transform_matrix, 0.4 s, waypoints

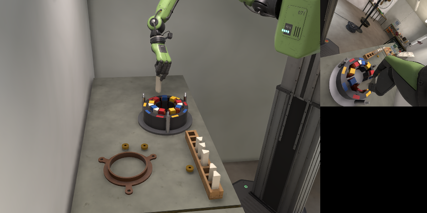R 448 -364 186, 24 -4 -97, 9 100 -2, 6, tips 15 32 124, 16 62 125, 6 45 63, -11 44 55. Base. Camera 1102 620 725, -48 -72 -50, -84 55 2
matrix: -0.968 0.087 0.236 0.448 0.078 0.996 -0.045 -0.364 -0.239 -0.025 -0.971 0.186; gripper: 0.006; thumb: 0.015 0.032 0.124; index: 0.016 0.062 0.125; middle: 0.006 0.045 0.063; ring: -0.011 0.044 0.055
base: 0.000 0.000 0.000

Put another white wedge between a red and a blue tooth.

matrix: -0.968 0.087 0.236 0.449 0.078 0.996 -0.045 -0.364 -0.239 -0.025 -0.971 0.173; gripper: 0.000; thumb: 0.020 0.069 0.105; index: 0.023 0.026 0.104
base: 0.000 0.000 -0.001
